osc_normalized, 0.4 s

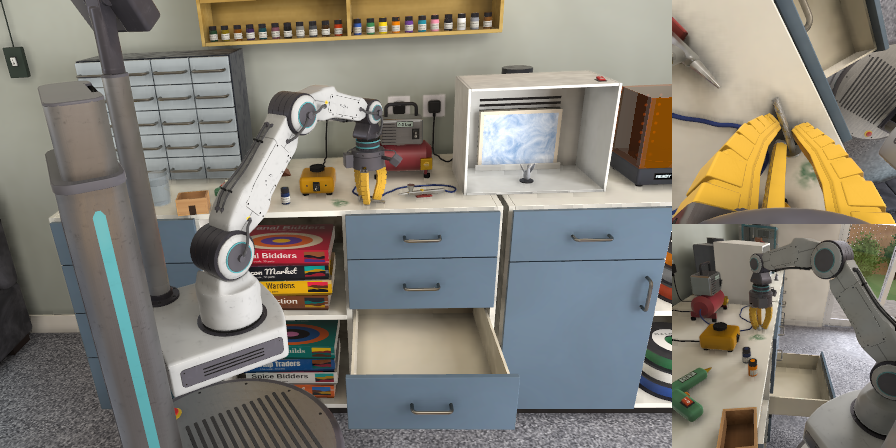R 526 174 449, 0 0 -100, -73 -68 0, 18. Camera -202 -1026 987, 42 82 -40, 88 -48 -5

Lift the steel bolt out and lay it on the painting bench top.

[-0.012, -0.024, 0.249, 0.000, 0.000, 0.000, -0.37]
